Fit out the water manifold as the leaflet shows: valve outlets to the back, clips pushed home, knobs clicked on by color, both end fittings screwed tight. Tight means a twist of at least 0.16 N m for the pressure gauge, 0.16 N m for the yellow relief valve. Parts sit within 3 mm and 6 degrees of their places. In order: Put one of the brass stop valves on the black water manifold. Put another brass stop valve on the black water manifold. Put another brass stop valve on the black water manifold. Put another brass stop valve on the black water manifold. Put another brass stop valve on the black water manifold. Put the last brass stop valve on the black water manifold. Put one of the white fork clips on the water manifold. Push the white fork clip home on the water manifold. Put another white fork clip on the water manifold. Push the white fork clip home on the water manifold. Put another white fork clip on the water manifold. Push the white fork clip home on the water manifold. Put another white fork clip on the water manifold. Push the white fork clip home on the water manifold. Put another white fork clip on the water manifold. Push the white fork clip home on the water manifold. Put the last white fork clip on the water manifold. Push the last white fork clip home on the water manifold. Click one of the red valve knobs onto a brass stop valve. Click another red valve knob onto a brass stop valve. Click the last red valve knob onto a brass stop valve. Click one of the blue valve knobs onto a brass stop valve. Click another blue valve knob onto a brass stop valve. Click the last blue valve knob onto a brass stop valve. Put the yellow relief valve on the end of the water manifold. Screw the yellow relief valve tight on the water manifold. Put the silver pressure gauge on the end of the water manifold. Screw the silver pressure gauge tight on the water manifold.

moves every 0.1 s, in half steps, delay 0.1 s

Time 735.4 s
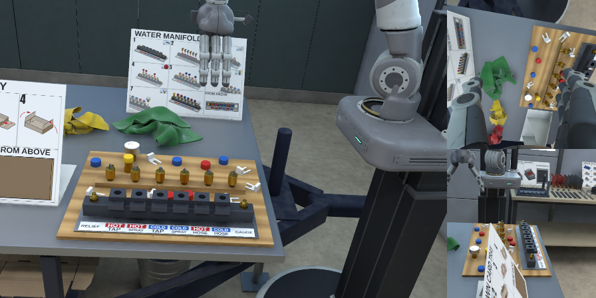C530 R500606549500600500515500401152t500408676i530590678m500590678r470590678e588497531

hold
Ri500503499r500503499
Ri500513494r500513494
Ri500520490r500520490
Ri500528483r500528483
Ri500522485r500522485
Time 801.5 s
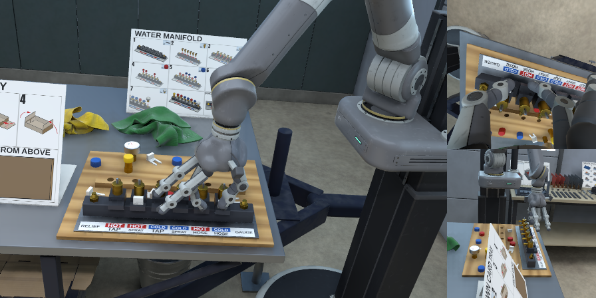C530 R507653456495600498405494470025t500474675i530624657m500523677r470624657e572511483

R475416543500468500500t500502500i500500499m500497500r500500501
R461420567500454500500t500498501i500504497m500503502r500503498
R449438584500440500500t500499501i500502499
R443464592502434499500
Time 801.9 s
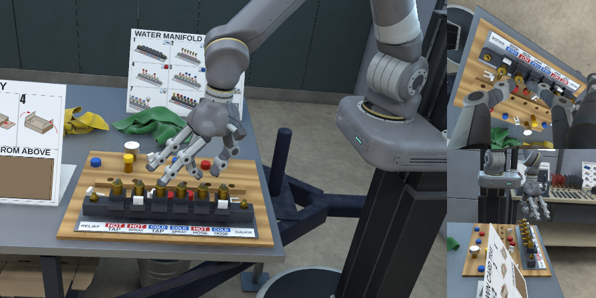C530 R501636467494600497417493444021t500476675i530625657m500521678r470624658e576505494

R441486593502432499500
R442498595500430500500m500501500
R441500596499430498500
R439504597500430500500
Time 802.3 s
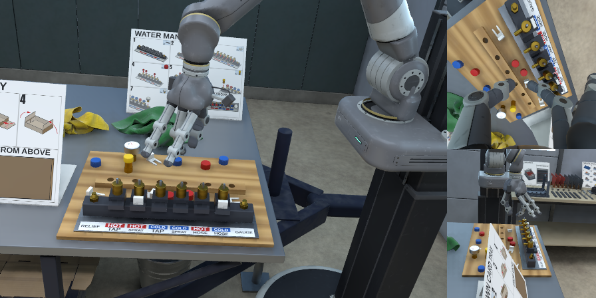C530 R488633487497600494457494410024t500475676i530625657m500522678r470625657e570505506

R441514599498430501500
R441532599498428501500e442540552
R436560602500426500500
R437586601500426500500
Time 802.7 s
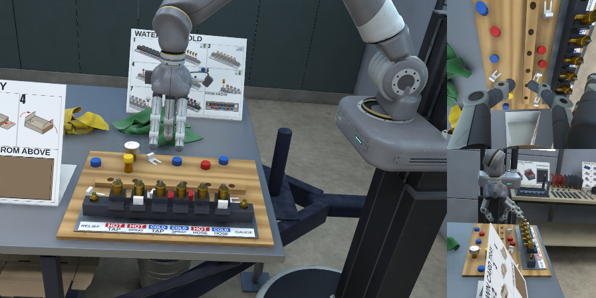C530 R475638509501600493511493401024t500475676i530625657m500522678r470625657e558512518

R441600596498430501500
R450592581498442501500
R467564555500460503500
R481536528501476504500
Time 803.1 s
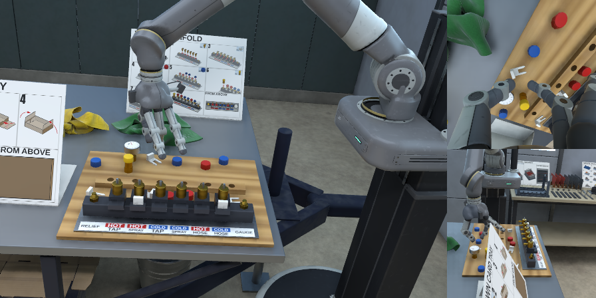C530 R463658529506600493556491418024t500475676i530624657m500522678r470625657e541531532

R493514511
R498502501501498502500
hold
hold
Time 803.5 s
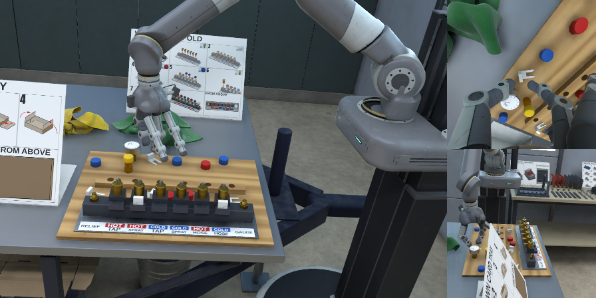C530 R461661531505600494562492422024t500475676i530624657m500522678r470625657e539535535

hold
R502506499500504500500
R502514499500506500500
R502526499
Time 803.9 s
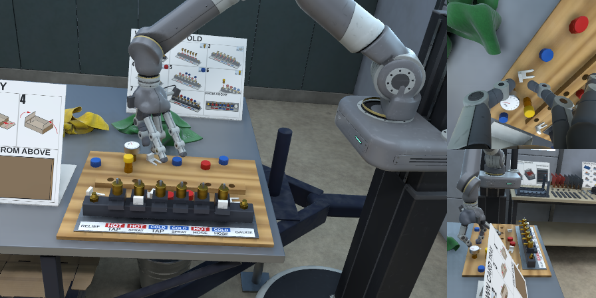C530 R461662531505600494561492421024t500475676i530624657m500522678r470625657e539535534

R502532499
R500528500
R500518500t500505500m500496500
R500510500m500495500
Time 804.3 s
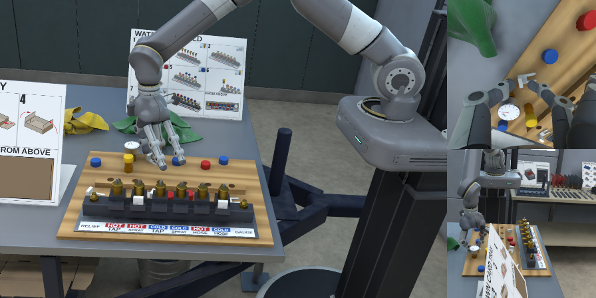C530 R461668531505600494560492420024t500475676i530624657m500522678r470625657e537538535

R500506500t500505500m500495500
Rt500505500m500495500
Rt500505500m500495500
Rt500505500m500495500
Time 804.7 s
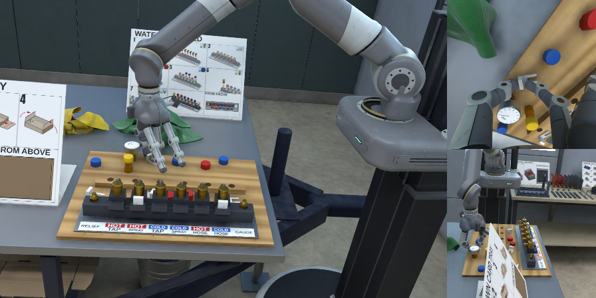C530 R461669531505600494560492420012t500481676i530624657m500516678r470625657e536539535

Rt500505500m500495500
Rt500505500m500494500
Rt500502499m500496498
R500498500t500505497i500496504m500491495r500497503
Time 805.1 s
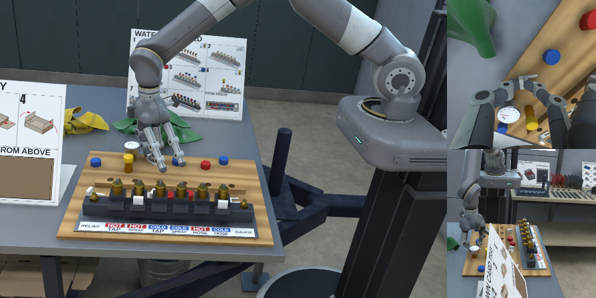C530 R461669531505600494560492420005t500485677i530624657m500513679r470625657e536539535

R502484499t500507496i500493506m500488494r500492507
R505466496i500493506r500491508
R524458486500498500500t500508497i500492506r500491507
R549464471499496498500i500492506r500491506
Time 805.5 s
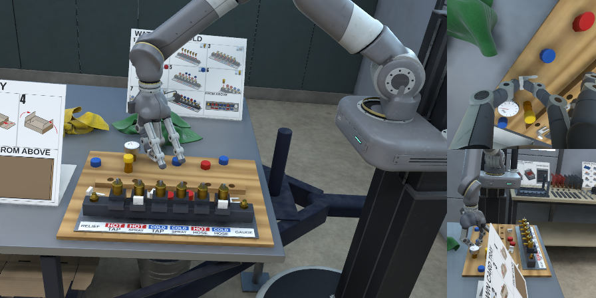C530 R462664531504600494560492420004t500485675i530618663m500512678r470617664e538537534

R576478454500494500500i500492506r500493505
R598494443500492500500i500492505r500492505
R601506440499492498500i500492505r500492505
R588516447499492498500e529466472
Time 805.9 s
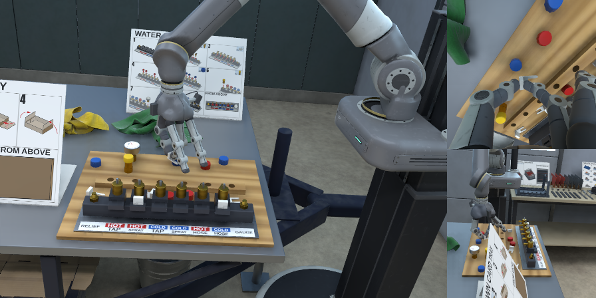C530 R480661520504600494564493424004t500485675i530608670m500512678r470607670e547524531

R561530464i500494503r500495503e510488477
R535536480500498497500e493506491
R515530493500498497500i500495502r500497501
R503520498i500495502
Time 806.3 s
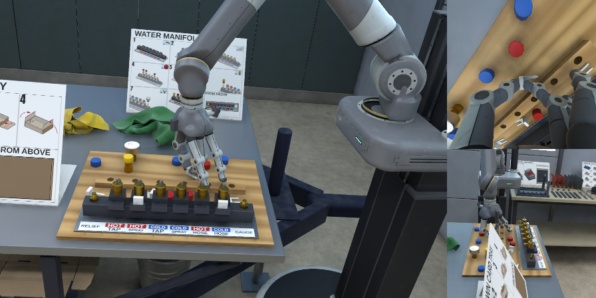C530 R492667513505600494566492426004t500485675i530601674m500512678r470601674e550520527

R502510499i500495502r500498501
Ri500496502r500496501
R498500501
hold
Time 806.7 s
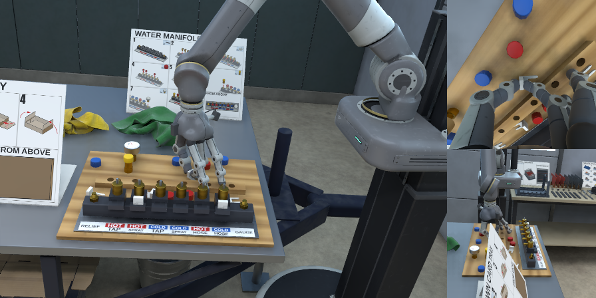C530 R492669513506600494567492426004t500485675i530596676m500512678r470597675e548522527

Rt500505498m500491497r500499501
R500500500503500498500t500502499m500497499r500501500
R499500498506500495500t500499500i500500499m500501500
Rt500498500i500501500m500502500
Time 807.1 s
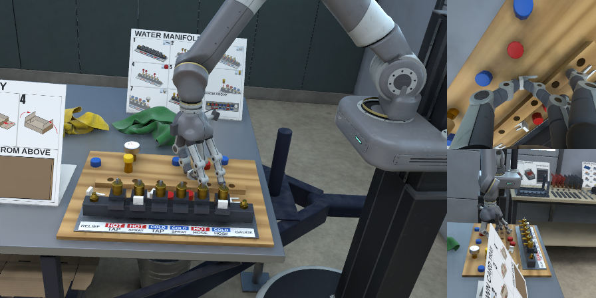C530 R492669513507600496567492426005t500485676i530595676m500513678r470596676e548522526

R500496500t500497500i500501500m500503500
R501484502t500496500m500504500
R500472500500504500500t500492500i500513493m500507500r500514492
R500466500500518500500i500520488r500517490
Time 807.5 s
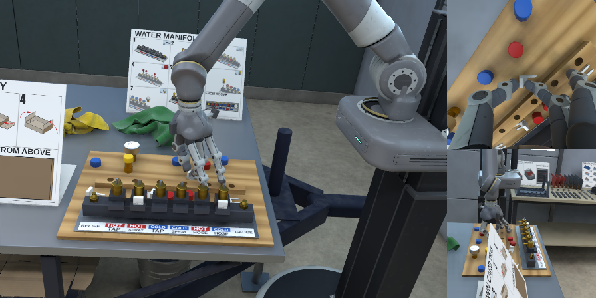C530 R492667513508600497566492426012t500482676i530596676m500517678r470597675e548522525

R500466500500538500500i500520487r500516490
R500478500498564501500i500515489m500502500r500514490
R501492502498584501500i500510492r500511492
R501500502498594501500i500507494r500509494
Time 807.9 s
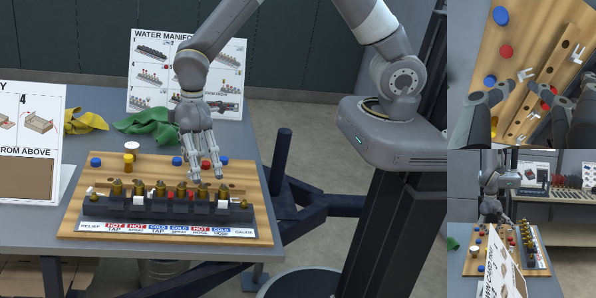C530 R492661513505600494534492406023t500476676i530619662m500522678r470617663e552517524

R501500502500596503500t500496500m500504500r500506495
R500500500501596502500t500495500m500505500
R502500499501596502500i500501499r500502498e511492456
R500500500501594502500r500503497
